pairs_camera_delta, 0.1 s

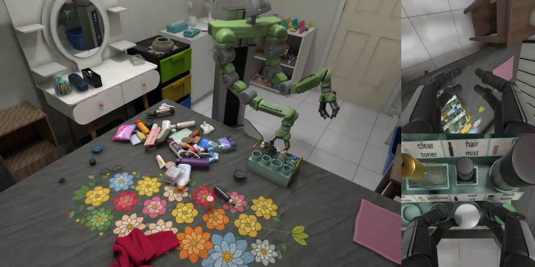R 504 108 1709, -18 89 43, -80 -38 46, 52, tips 18 -34 147, 18 33 147, -18 36 147, -18 -34 147. L 804 -109 1627, 23 95 21, 52 6 -85, 24, tips 18 20 147, 18 -20 147, -18 -20 147, -18 20 147. Base. Camera 1163, 3 -79 -62

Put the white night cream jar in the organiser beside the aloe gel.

R: position x=+1 y=-9 z=-7 rotation rx=-0.1 ry=+0.0 rz=+0.0 grip=-1 thumb thumb_x=+0 thumb_y=+0 thumb_z=+0 index index_x=+0 index_y=+0 index_z=+0 middle middle_x=+0 middle_y=-2 middle_z=+0 ring ring_x=+0 ring_y=+1 ring_z=+0 | L: position x=+0 y=+0 z=+0 rotation rx=+0.0 ry=+0.1 rz=-0.1 grip=+1 thumb thumb_x=+0 thumb_y=+0 thumb_z=+0 index index_x=+0 index_y=+0 index_z=+0 middle middle_x=+0 middle_y=+0 middle_z=+0 ring ring_x=+0 ring_y=+0 ring_z=+0 | base forward=+0 left=+0 turn_left=+0.0
